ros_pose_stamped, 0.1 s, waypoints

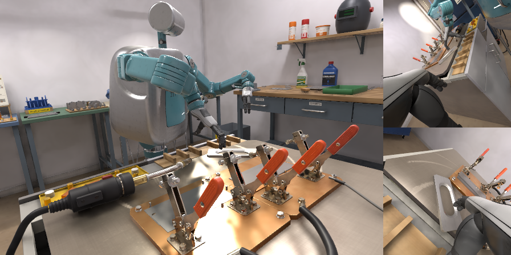R 359 -163 831, -10 5 -99, 87 -49 -11, 96, tips 15 -36 107, 21 128 108, 4 129 109. L 424 284 875, 4 -17 -98, -24 96 -18, 96, tips 15 12 123, 21 -106 124, 4 -106 125. Base. Camera 670 -1003 1119, -40 88 -24, 92 40 -6
right_pose: {position: {x: 0.3592, y: -0.1633, z: 0.8308}, orientation: {x: -0.862, y: -0.504, z: 0.030, w: 0.046}}
right_gripper: {position: 0.0960}
right_thumb: {thumb_x: 0.0148, thumb_y: -0.0357, thumb_z: 0.1069}
right_index: {index_x: 0.0209, index_y: 0.1285, index_z: 0.1078}
right_middle: {middle_x: 0.0043, middle_y: 0.1287, middle_z: 0.1094}
left_pose: {position: {x: 0.4237, y: 0.2841, z: 0.8747}, orientation: {x: -0.120, y: 0.989, z: -0.087, w: 0.011}}
left_gripper: {position: 0.0960}
left_thumb: {thumb_x: 0.0151, thumb_y: 0.0120, thumb_z: 0.1231}
left_index: {index_x: 0.0212, index_y: -0.1056, index_z: 0.1242}
left_middle: {middle_x: 0.0041, middle_y: -0.1062, middle_z: 0.1253}
base: {forward: 0.0000, left: 0.0000, turn_left: 0.000}

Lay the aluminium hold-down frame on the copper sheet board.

right_pose: {position: {x: 0.3749, y: -0.1667, z: 0.8377}, orientation: {x: -0.879, y: -0.475, z: 0.024, w: 0.040}}
right_gripper: {position: 0.0959}
right_thumb: {thumb_x: 0.0148, thumb_y: -0.0228, thumb_z: 0.1164}
right_index: {index_x: 0.0209, index_y: 0.1165, index_z: 0.1173}
right_middle: {middle_x: 0.0043, middle_y: 0.1166, middle_z: 0.1191}
left_pose: {position: {x: 0.4245, y: 0.2844, z: 0.8746}, orientation: {x: -0.120, y: 0.989, z: -0.088, w: 0.012}}
base: {forward: -0.0004, left: -0.0001, turn_left: 0.000}
